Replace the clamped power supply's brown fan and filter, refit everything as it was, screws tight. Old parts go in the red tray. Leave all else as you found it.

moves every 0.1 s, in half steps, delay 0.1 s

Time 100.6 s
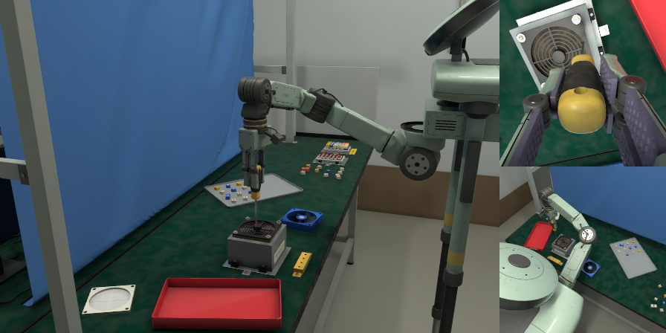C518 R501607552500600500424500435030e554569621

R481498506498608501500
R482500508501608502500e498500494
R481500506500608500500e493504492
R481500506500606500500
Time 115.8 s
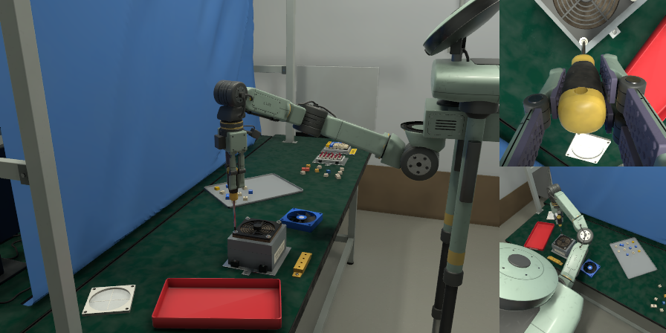C518 R486610558500600500547500412030e547581617

hold
R499498498
R499492498500506500500
R500490500500548500500
R502494499498594501500
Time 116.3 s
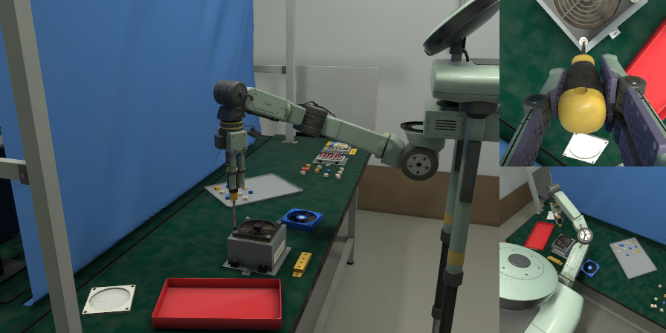C518 R486609558500600500542500409030e547580616

R502498499498616501500
R503500501500618500500
R501500502500618500500
R500500500500620500500
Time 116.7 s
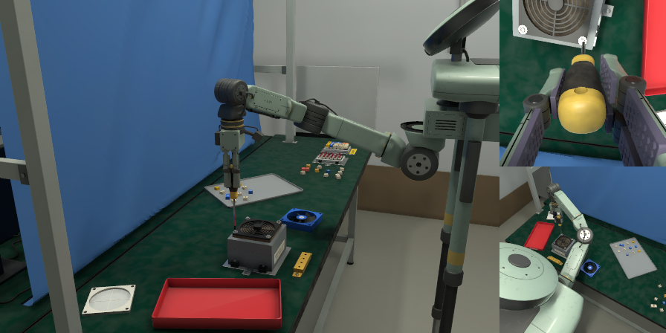C518 R487609558500600500461500408030e548578617

R501498497500622500500
R501498497500622500500
R501500497498622501500
R500500500498620501500
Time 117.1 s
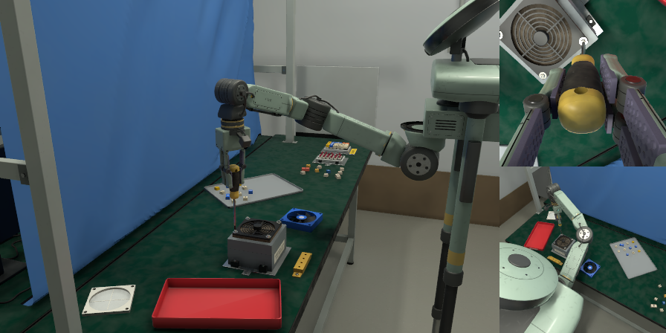C518 R487609558500600500404500474030e550575617

R499498498500618500500
R499500498500620500500
R499500498500618500500
R498500501500620500500
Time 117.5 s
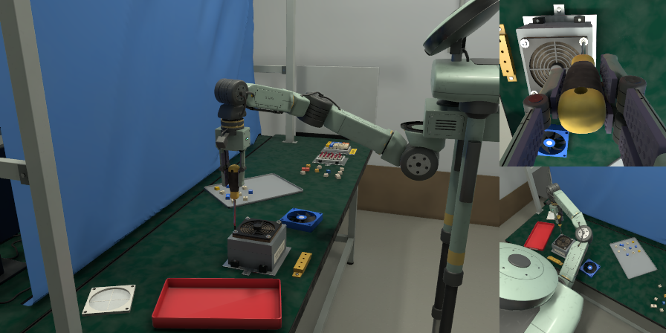C518 R487609557500600500418500557030e551571617

R497498499500620500500
R499498498500620500500
R500500500500620500500
R498500501500618500500
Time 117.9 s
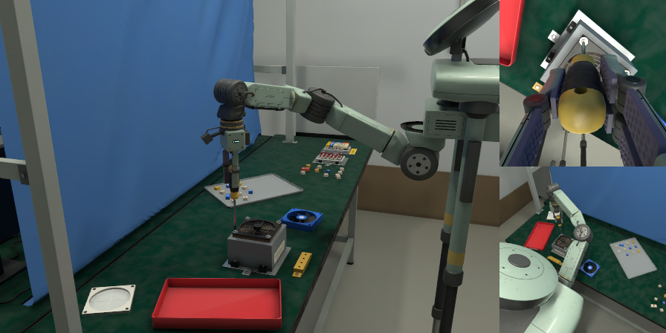C518 R486609557500600500492500600030e552568615

R498498501500622500500e500500500
R498498501500618500500
R499500503500620500500e499504503
R501500502500612500500e499506503
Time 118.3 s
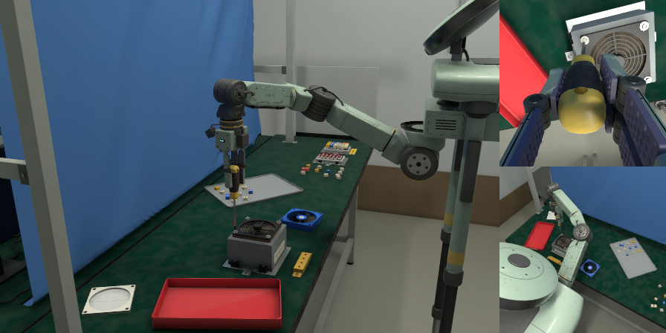C518 R486609557500600500573500568030e552567615

R501506502500570500500
R500512500500516500500
R499508498500454500500
R499504498500406500500
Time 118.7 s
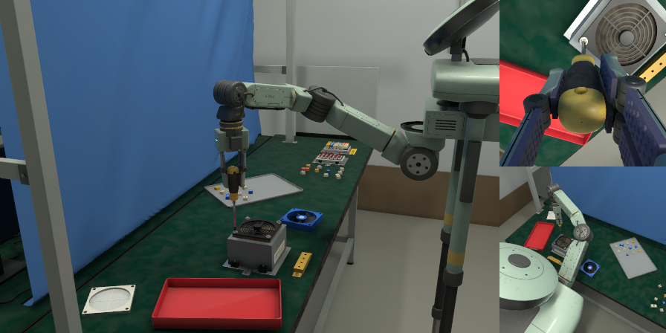C518 R486610558500600500592500539030e552569616

R499504498500386500500
R502504499498382501500
R502504499498378501500
R500504500500376500500
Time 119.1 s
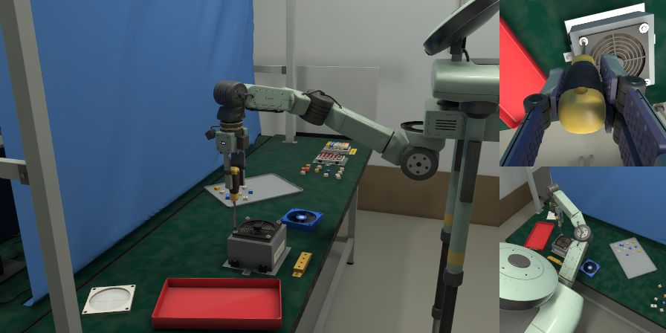C518 R486610557500600501534500594030e551572617

R499504498499378498500e496510499
R500504500500378500500
R502504499498378501500
R501504502498380501500
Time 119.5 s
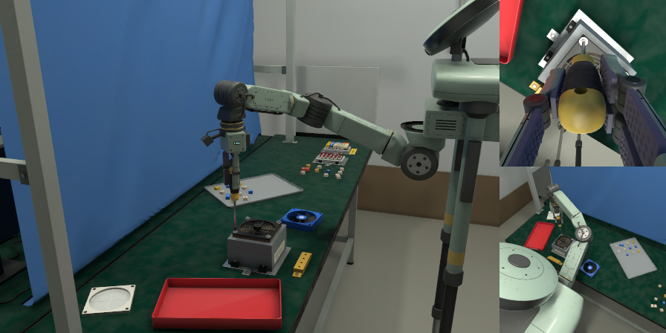C518 R487610557500600501449499586030e550574617

R500504500499378498500
R498504501499378498500
R500504500498378501500
R501504502498378501500
